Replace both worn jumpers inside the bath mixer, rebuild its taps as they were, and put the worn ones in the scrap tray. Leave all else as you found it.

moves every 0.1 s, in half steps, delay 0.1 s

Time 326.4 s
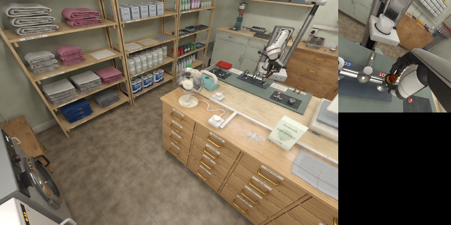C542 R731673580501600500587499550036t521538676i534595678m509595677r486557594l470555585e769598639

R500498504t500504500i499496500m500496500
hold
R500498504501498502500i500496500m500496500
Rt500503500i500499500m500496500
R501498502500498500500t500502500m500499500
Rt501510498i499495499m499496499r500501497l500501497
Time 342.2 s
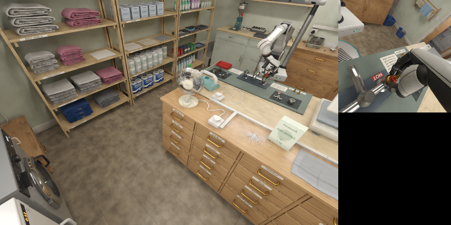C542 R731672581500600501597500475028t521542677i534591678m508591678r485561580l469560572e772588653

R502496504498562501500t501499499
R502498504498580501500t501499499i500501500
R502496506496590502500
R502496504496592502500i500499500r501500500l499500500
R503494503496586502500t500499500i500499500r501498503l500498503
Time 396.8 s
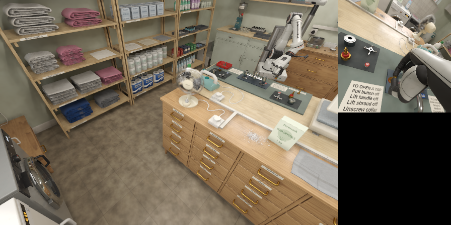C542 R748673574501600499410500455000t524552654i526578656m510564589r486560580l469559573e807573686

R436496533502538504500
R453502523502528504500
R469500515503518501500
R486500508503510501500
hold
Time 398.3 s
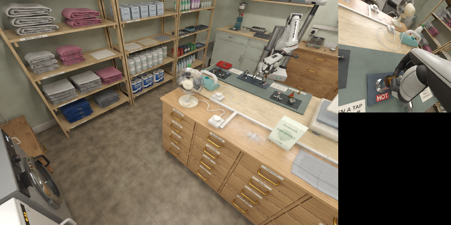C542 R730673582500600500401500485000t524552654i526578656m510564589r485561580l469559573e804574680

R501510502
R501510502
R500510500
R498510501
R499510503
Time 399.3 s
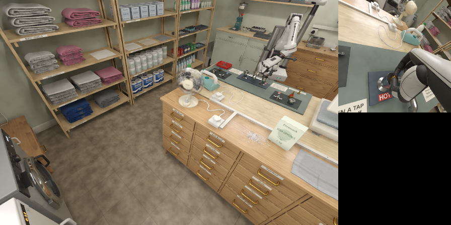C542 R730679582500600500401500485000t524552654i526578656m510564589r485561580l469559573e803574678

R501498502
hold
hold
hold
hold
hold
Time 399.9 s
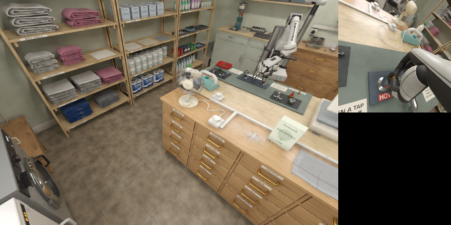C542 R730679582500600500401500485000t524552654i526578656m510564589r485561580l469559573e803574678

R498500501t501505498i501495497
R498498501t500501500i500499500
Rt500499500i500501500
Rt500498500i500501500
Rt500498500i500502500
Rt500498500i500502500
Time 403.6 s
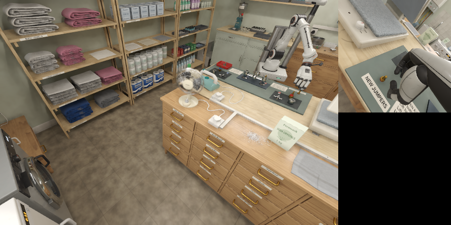C542 R796688545498600501468500405011t524543654i525590656m509561605r486557594l470556584e807575669

hold
hold
R499500503
hold
hold
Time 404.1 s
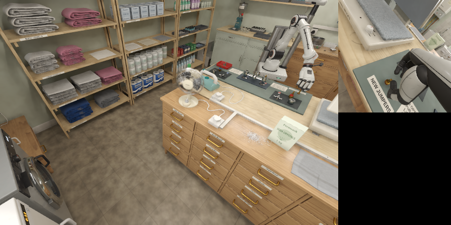C542 R799689543500600500474500403011t524543654i525590656m509561605r486557594l470556584e807575668

R499512503t500504500i500496500
R498526505t500505500
R498532505i500496500
R499526503t500503500i500495500
R501514502t500502500
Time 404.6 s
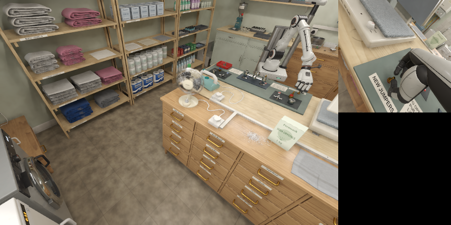C542 R799695544500600501474500403004t524548654i525586656m509561605r486557594l470556584e807576666

R501504502t500502500i500495500
Rt500503500i501495500
Rt500503500i501495500
Rt500504500i501495500
Rt500499500i500499500
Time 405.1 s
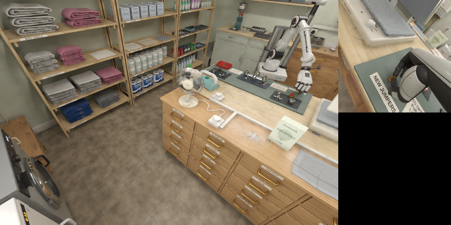C542 R799696544500600500474500403000t524551655i526580657m509561605r486557594l470556584e807576664

Rt500502498i500497498m500501498r500500498l500500499
Rt501506497i501494496m500500495r500500496l500500496
R499496503t501509496i501492495r500500496l501501496
R497484503498508501500m500500495r500500496l501501496
R493470505497516499500t501508497i501492497m500500495r500500496l501501496
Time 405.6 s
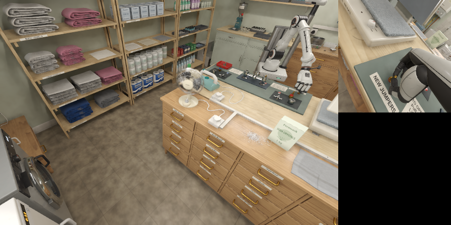C542 R799696544500600500473500404000t524552654i526578656m509561601r486557590l470556581e807576665

R479458517500526500500r500500496
R460452529500534500500m500500496r500501496l500501497
R439452542500538500500m500500496r500501496l500501497
R422456553500540500500
R414460561503540501500i502492495m500500496r499501496l500501497
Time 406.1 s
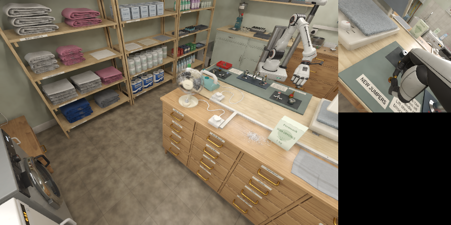C542 R789685551501600499447499415000t524553654i526578657m509562594r486558584l470558576e807574674

R413464561503538501500
R413468561503538501500m500501497r499501497l500501498
R411468562503538501500m500502498r500502498
R411468562503538503500
R413470561503538503500
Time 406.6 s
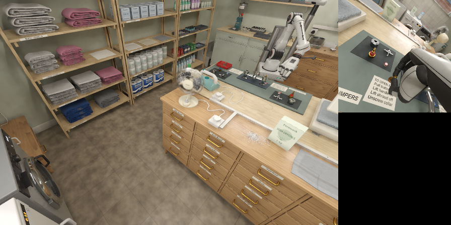C542 R766675567501600499420500440000t524553654i527578656m509563589r486560580l469559573e807573686

R413472561503540501500
R413474561503540501500
R413476561503538503500
R413480561503538503500
R409486563503540503500
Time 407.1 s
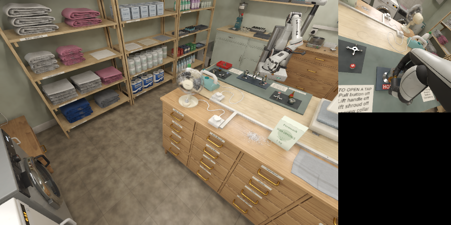C542 R742668584501600499404501473000t524553654i527578656m509564589r486560580l469559573e809573691

R409492563503538501500
R409494563503538501500
R408496565503540503500
R413502561502538504500
R414510559503538503500
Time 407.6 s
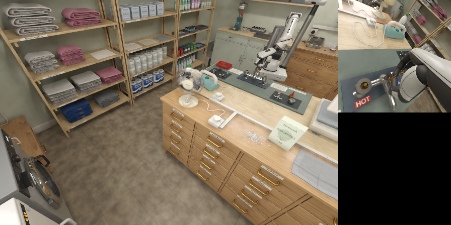C542 R718666601501600499400501509000t524553654i527578656m509564589r486560580l469559573e807573687

R424518552503540503500
R439526542503538501500
R458524530501528502500
R471516520501520502500
R487508512
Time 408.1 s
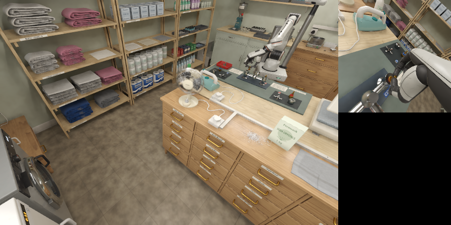C542 R701672612500600499408501539000t524553654i527578656m509564589r486560580l469559573e800574678

hold
R500500500503500501500
hold
hold
R501498502
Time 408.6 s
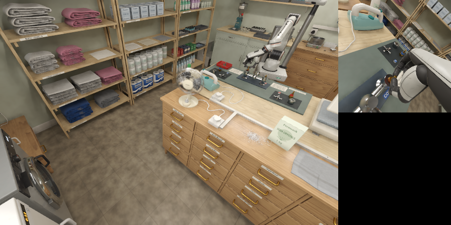C542 R700672613500600500409500542000t524553654i527578656m509564589r486560580l469559573e798574677

R500500504
R497502508
R497506508
R500508504
R501510502
R502510499
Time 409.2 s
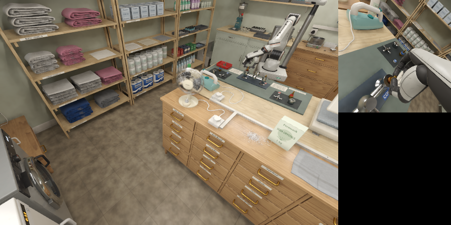C542 R699674614500600500409500542000t524553654i527578656m509564589r486560580l469559573e798574677

R502510499
R501510502t503508496i501493496r499501499
R501510502
R500510500
R500510500
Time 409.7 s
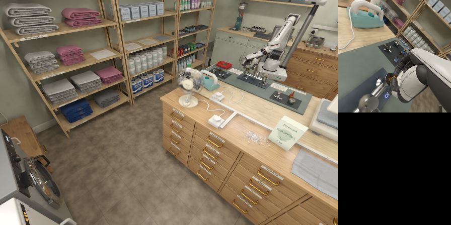C542 R699677614500600500409500542000t525553654i526578656m509564589r485561579l469559572e797575676

R501510502
R501510502
R501508502
R501498502
hold
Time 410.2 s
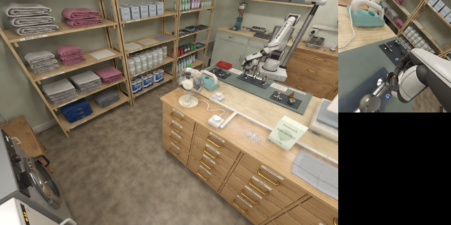C542 R699679614500600500409500542000t526552653i527578656m509564589r485561579l469559572e796575675

hold
hold
Rt500508497r500501500
hold
Rt500506498i501494497
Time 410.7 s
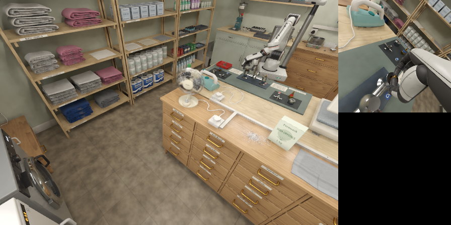C542 R699679614500600500409500542000t525553654i526578656m509564589r485561579l469559572e796575675

Rt501502499i500498499r500500499
Rt501500500i500501500r500499500
Rt501499500
Rt500498500i500502500
Rt500497500i500502500
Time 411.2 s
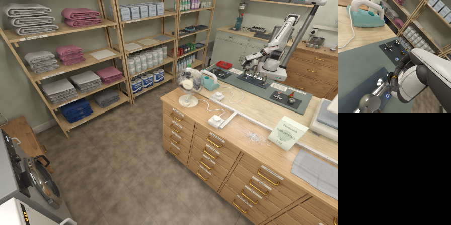C542 R699679614500600500409500542000t525551654i526580656m509564589r486560580l469559572e796575675

Rt500494500i499506500m500500502r500500501l500499501
Rt499489501i498513500m500499508r500497504l500500504
Rt498485501i497519500m500499508r500498509l501498505
Rt498486502i497521499m500500509r500499506l501498508
Rt499492502m500500508r500499504l501498506
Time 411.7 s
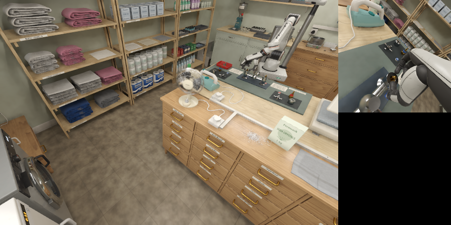C542 R699679614500600500409500542021t524538655i524596656m509563597r486558586l469558577e796575675

Rt500495501i500503500m500499507r500500503l500500504
Rt500498499i500496501l501500502
Rt500500498r500500503l501500502
Rm500500501r500500503
Ri500499500r500500503l500499502
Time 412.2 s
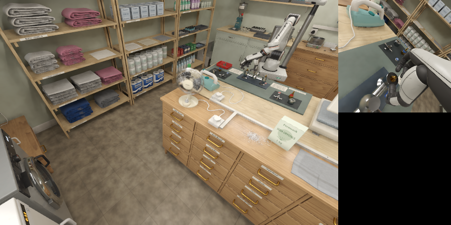C542 R699679614500600500409500542029t524532655i523601656m509562605r486557591l470556583e796575675

Rr500500503
R501496502
R501494502l501500500
R500486500
R502478499
R503462501
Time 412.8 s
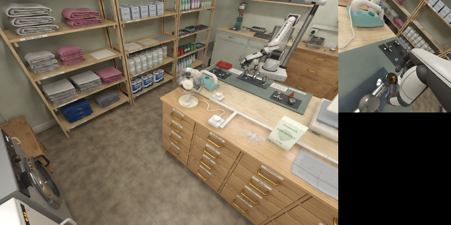C542 R699678614500600500409500542028t523532654i523601656m509562605r486557594l470556585e797575676

R501448502
R501448502
R501460502
R500478500
R500492500
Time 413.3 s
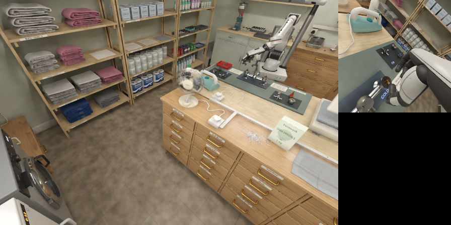C542 R699666614500600500409500542028t523532654i523601656m509562605r486557594l470556585e799574679

hold
hold
Rt500500501i500501502m500500501
Rt500494510i500510512m499501513
Rt501478521i501528521m498517546
Rt501464521i506539518m498547565
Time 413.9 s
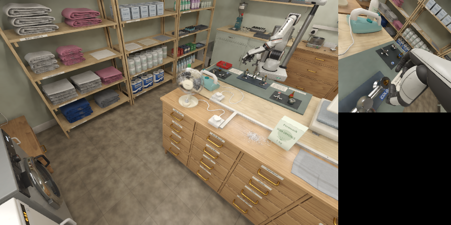C542 R699665614500600500409500542031t523531657i523604661m509562608r486557594l470556585e799574679

Rt501461510i509534507m501575554
Rt498475501i507514501m502564527
Rt497488498i505507499m502542506
Rm501519500
hold
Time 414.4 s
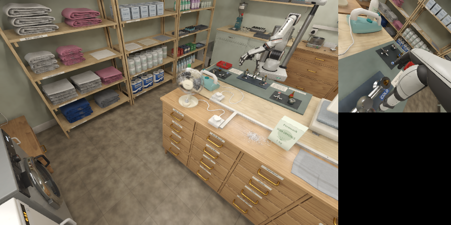C542 R699665614500600500409500542136t522486676i532646678m509640678r486557594l470556585e799574678

Rt500499500
Rt500503501i501500500m500499500
R495500504500498500500t500508501i501494500m500493500
R489500509498496501500t500514501i500489500m500488500
R479502517498494501500t500513500i500489500m500488500
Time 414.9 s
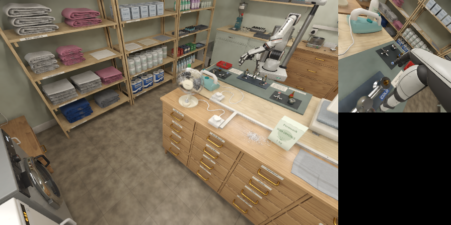C542 R699665614500600500409500541136t521488676i534645678m509647678r486557594l470556585e799574679

R469502524500490500500t500511500i500490500m500488500
R457504528500488500500t500511500i500488500m500488500
R449506534500488500500t500514500i500489500m500488500
R440506539501488502500t500513500i500489500m500488500
R434506544499488503500t500511500i500489500m500488500
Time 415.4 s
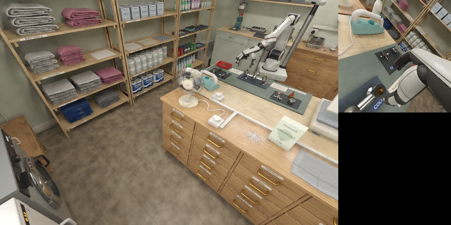C542 R689667620501600500405501532096t522509677i534625678m509627678r486557594l470556585e798574679

R430508546499488503500t500510500i500489500m500488500
R430510546501488502500t500509500i500489500m500488500
R432508545501490502500t500509500i500490500m500489500
R432506545499490503500t500502500i500495500m500495500
R432508545500488504500t500502500i500496500m500497500
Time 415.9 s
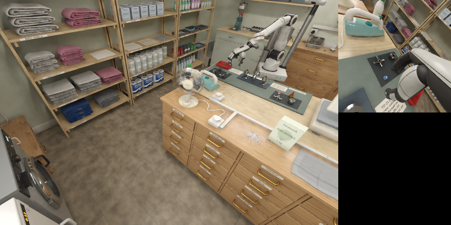C542 R670670632501600500402501521062t522525677i534608678m509608678r486557594l470556585e791575678

R434508544502488504500t500499500
R436508543501488502500t500504499i500496499m500497499r500500498l500500499
R439506540499488503500t500502500i500499500m500499500r500499500l500499500
R448506536499490503500t500504500i500498500m500498500r500500499l500500499
R458504530499490503500t499500500i500501500m500501500r500500501l500500501
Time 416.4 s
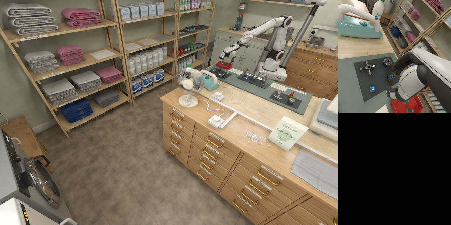C542 R652672644501600500400501509054t522528676i534603678m509604677r486557593l470555584e780578678

R470502521499490503500i500501500m500501500
R478500515502492504500t500499500
R489500509
hold
hold
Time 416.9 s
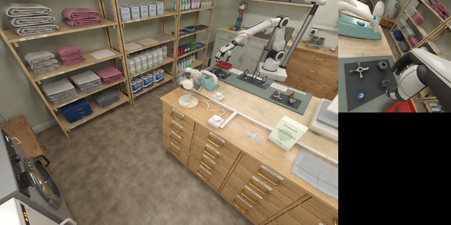C542 R644673649500600500400500501055t521528676i534604678m509605677r486557594l470555585e774580679

hold
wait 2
R504498498
R506498498
hold
hold
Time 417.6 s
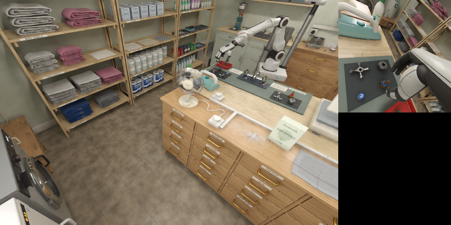C542 R644673649500600500400500502055t521528676i534604678m509605677r486557594l470555585e774580679

Ri500499500
R502510499t500505500i500495500m500496500
R501524497
R501540497499500498500i500495500m500496500
R500552500t500504500i500495500m500496500
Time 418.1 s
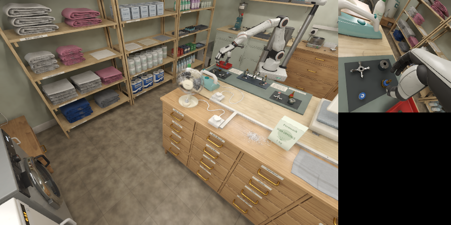C542 R644677649500600500400500502047t522533676i534600678m509601677r486557594l470555585e774580678

R501558502i500495500m500496500
R503552501t500504500i500495500m500496500
R503540501t500504500i500495500m500496500
R502526499t500504500i500495500m500496500
R502512499t500504500i500495500m500496500
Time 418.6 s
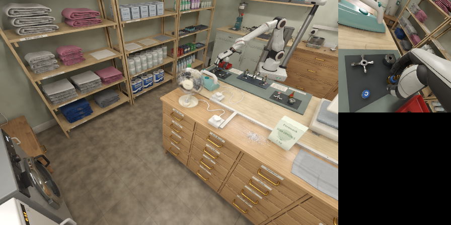C542 R644691649501600500400501502035t522538677i534592678m509595678r486557594l470555585e769583677

Rt500504500i500495500m500496500
Rt500504500i500500499m500496500
Rt499504500i500501500m500496500
R503498501t500503499i500497499m500499499
Rt500511497i499493499m500496498r500500497l501501497
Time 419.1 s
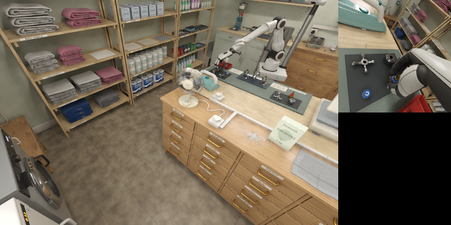C542 R644692649500600500400500502028t522541677i534590678m509591678r486557594l470555585e768583677

Rt501512497i499492499m500495498r500500496l501501496
Rt500510497i499495499r500500496
Rt501512497i499494498m499494498r500500496l501501496
Rt501514496i499493498m499493498r500500496
R502492499500498500500t501515496r500500496l501501497
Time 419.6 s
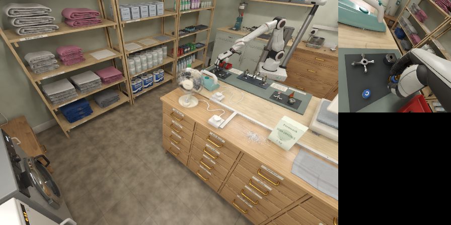C542 R644692649500600500400500502024t522543676i534586678m509591677r486557589l470557580e768583677

R502478499501492502500t501516496i499492498m500492497r500501496l500501497
R511464495501488502500t501517496m500491497r500501496l500500497
R527454487500484500500t502519495i498491497m500490496r500501496l500501497
R545448473498480501500t502521494i498490497m500489496r499501496l500501497
R561446460498478501500l500501497
